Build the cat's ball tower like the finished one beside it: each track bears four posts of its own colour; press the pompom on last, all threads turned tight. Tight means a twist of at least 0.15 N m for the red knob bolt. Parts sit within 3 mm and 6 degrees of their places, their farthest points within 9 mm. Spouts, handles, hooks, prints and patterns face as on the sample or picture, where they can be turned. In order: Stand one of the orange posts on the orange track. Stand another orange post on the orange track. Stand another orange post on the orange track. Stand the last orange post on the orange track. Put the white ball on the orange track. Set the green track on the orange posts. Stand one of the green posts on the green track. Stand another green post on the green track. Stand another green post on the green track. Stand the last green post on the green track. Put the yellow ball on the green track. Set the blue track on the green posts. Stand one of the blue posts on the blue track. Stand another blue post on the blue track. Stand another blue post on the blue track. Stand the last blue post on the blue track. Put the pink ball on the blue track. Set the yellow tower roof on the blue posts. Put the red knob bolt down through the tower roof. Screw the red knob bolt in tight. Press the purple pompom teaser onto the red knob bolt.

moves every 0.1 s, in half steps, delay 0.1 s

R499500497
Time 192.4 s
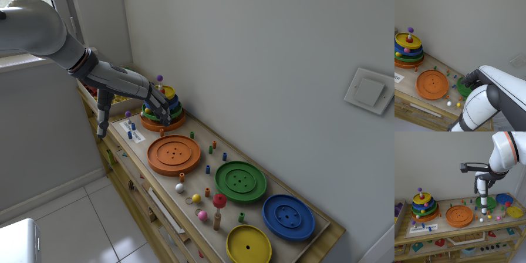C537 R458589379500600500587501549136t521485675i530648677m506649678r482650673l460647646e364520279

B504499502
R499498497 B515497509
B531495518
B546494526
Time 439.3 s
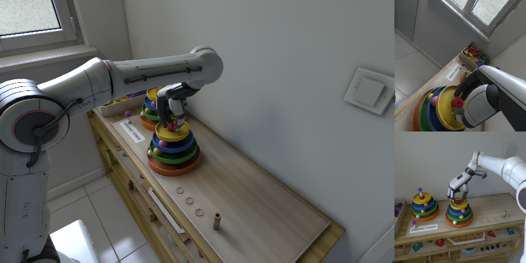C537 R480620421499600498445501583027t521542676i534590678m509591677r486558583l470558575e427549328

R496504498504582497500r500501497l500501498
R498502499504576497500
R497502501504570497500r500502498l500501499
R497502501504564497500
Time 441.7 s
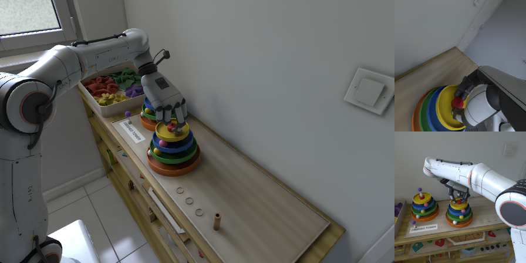C537 R480620422501600501567500426027t521542676i534589678m509591677r485561580l469560572e418552344

R501506498497514501500t505517496
hold
hold
R501502498t503512497i499494498m500495499
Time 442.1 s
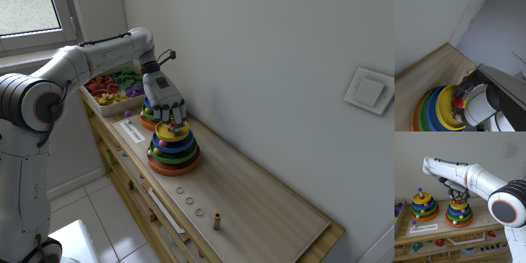C537 R480620422500600500560500420027t521542676i534590678m509591677r485561580l469560572e420555349

R501500498t501503500i500498500m500499500
R501498498500498500500t500499500i500501500m500501500
R501496498500496500500t500499500i500501500m500501500
R500498500500490500500t500499500i500502500m500502500
R498498499500480500500t500498500i500503500m500502500
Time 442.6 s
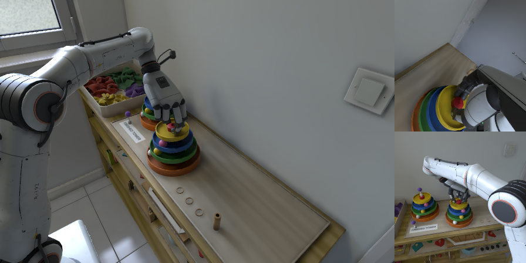C537 R480620422500600500561500421031t521540677i534591678m509593678r485561580l469560572e420555348

R496498498500454500500t500495500i500507500m500506500r500499502l500499502
R497498496502426501500m500506500l501497504
R496496495503412499500i499504500m500503500r500498508l501497508
R497494496503406499500r500498506l501499505
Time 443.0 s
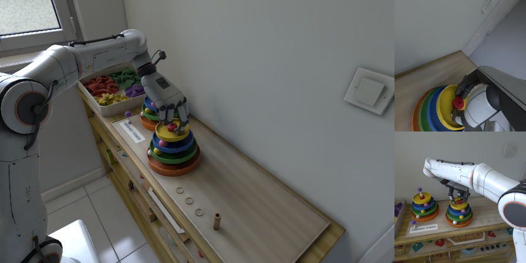C537 R480620422499600499588500453043t521535677i534598678m509600678r486559582l469557575e414548334

R497492496503406499500m500499500r500499503l501500503
R500492496503400499500r500500503l501500502
R500492496504406497500r500500503l500500502
R502494496505422498500r500500503l500500502
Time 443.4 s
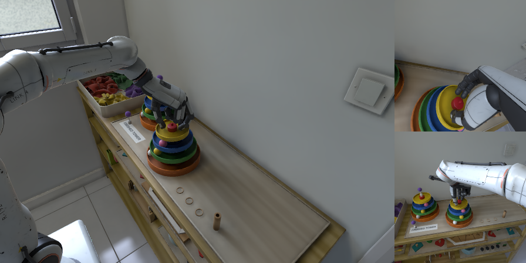C537 R480620422499600498597501523043t521535676i533599678m509599678r486558589l469556581e408545314

R502496496504434500500r500500503l500500502
R502496496503440499500r500500503l501500502
R502494496503444499500
R501496498503448499500r500499502l501499501
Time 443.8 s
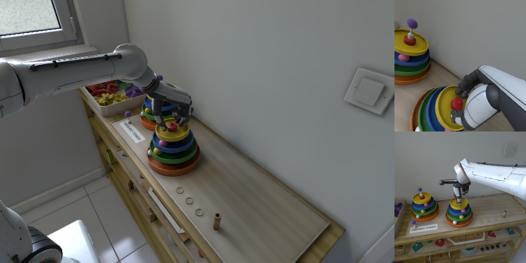C537 R480619422500600498574501567043t521535676i533599678m509599678r486558593l469556583e405545309

R501496498503450499500r500499501
R499498497502450501500
R502498496502448501500
R501498498502448501500
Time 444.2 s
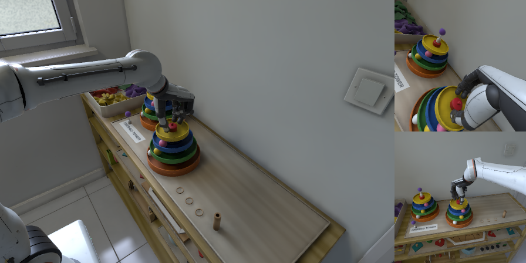C537 R480619422501600499543501590043t521535676i533599678m509599678r486557594l470555584e406545310

R499498497502446501500
R499498497501446503500
R500500496501442503500
R500502496501434503500
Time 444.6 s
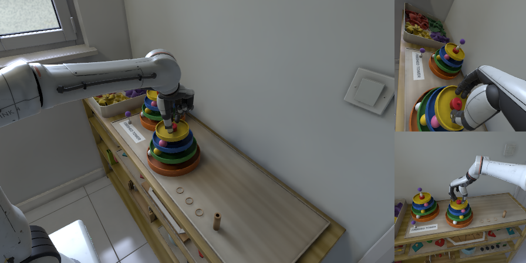C537 R480619422501600500504500600043t521535676i533599678m509599678r486557594l470555584e412545316

R499502497501428503500
R501502498499424502500
R502500496499418502500
R502502496496414503500
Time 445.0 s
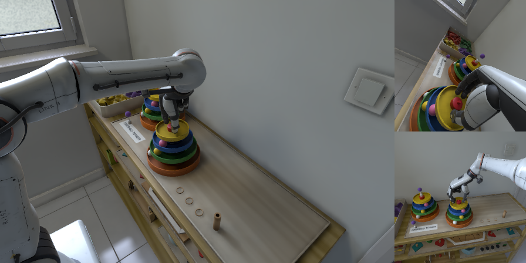C537 R480619422502600501451500587043t521535676i533599678m509599678r486557594l470555584e425549327

R501502498496414503500
R501500498496418503500
R499500497496430503500
R499500497496444503500
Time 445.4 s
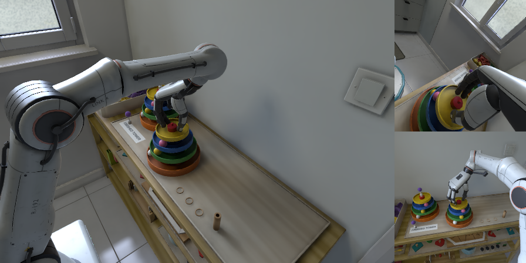C537 R480619421502600502410501543043t521535676i533599678m509599678r486557594l470555584e438557341

R499500497496468503500
R499500497496490503500
hold
hold
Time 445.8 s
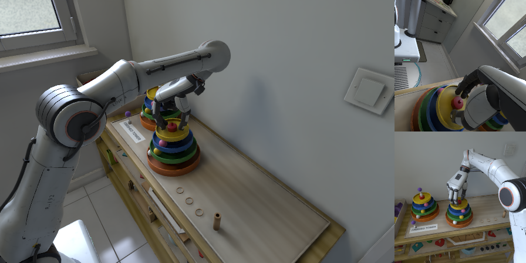C537 R480620421500600501403500523043t521535676i533599678m509599678r486557594l470555584e440560345

Rt500501500i500497500m500499500
Rt500505500i500494500m500495500
Ri500494500
Rt500504500i500494499m500495500
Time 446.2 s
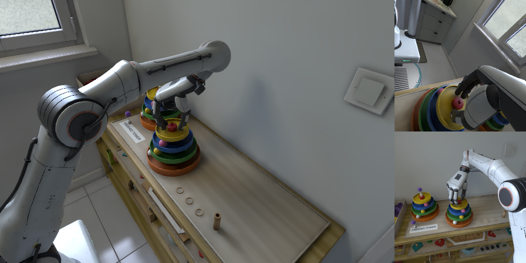C537 R480620421500600500403500524036t521538676i533594678m509596678r486557594l470555584e441560345

Rt500504500i500494499m500495500
Rt500504500i500495500m500495500
Rt500501500i500499500m500499500
R501498498t501508498i499497499m500497498r500501497l500500498
Rt501515496i499494498m500494497r500500496l501500496
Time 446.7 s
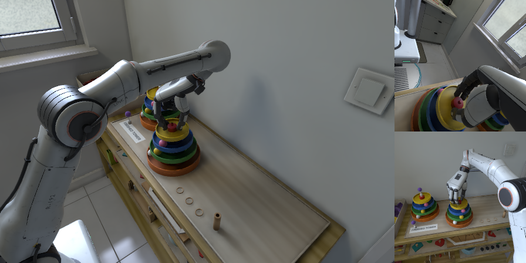C537 R480620421500600500403500524030t521541677i534590678m509593678r486557593l470555584e441560345

Rt501516495i499492497m499492496r500500496l501501496
Rt501517495i499490497m499490497r500500496l501501496
R499502497500510500500t501516496r500500496l501501496
R498506499500528500500r500501496
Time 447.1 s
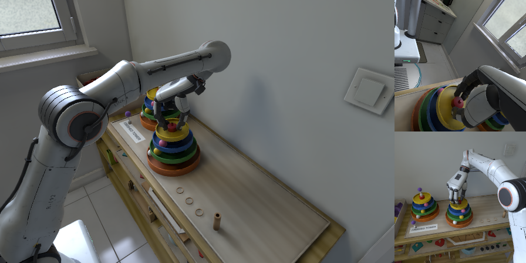C537 R480620421500600500404500526027t521542676i534590678m508592678r486557587l470557578e440560344

R498506499500550500500i498491498r500501496l500501497
R498504499503570499500
R498504499503582499500m500492498r500501496l500501497
R498504499503588499500
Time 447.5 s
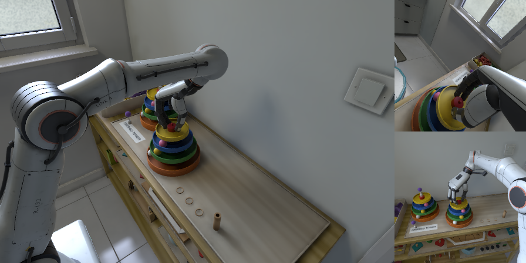C537 R480620421500600499421500561027t522542676i534589678m508591678r486558583l470558575e435554337

R498504499503586499500
R498504499504582497500r499502498l500501499
R498502499504580497500
R498502499504572497500
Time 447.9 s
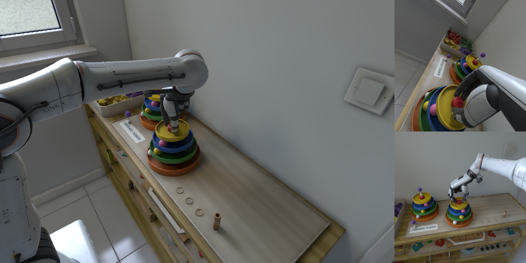C537 R479620422499600499480501598027t521541676i534589678m509591678r486560580l469559573e417546320

R499502502504566497500
R499502502501562498500
R500502500501556498500
R499500502501554498500
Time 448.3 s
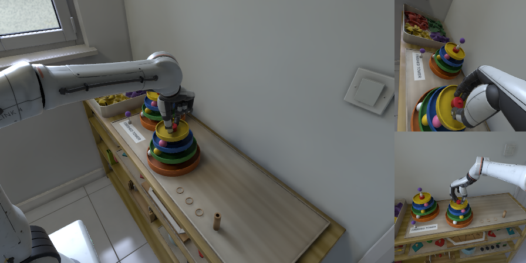C537 R479620422499600499525501597027t521541676i534589678m509591678r486560580l469559573e408545312

R500500500501554498500
R502500501501550498500
R502500501501550498500
R502500501499550497500
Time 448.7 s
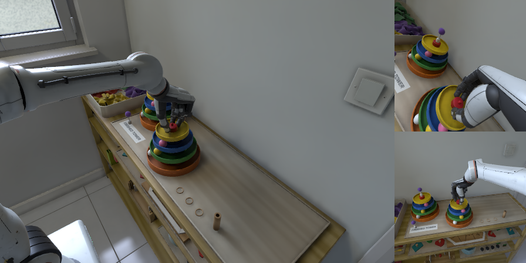C537 R480620422499600500560501580027t521541677i534588678m509590678r486560580l469559573e405545308

R502502501499554497500
R502502501500556500500
R500502500500558500500
R500502500498568499500
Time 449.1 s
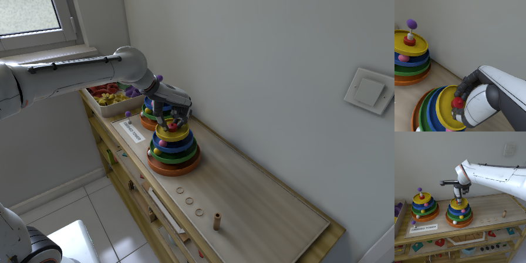C537 R480620422499600501588500548027t521541676i534588678m509591678r486560580l469559573e406545310

R500504500498574499500
R500506500498582499500
R498506499497586501500
R497506501497586501500
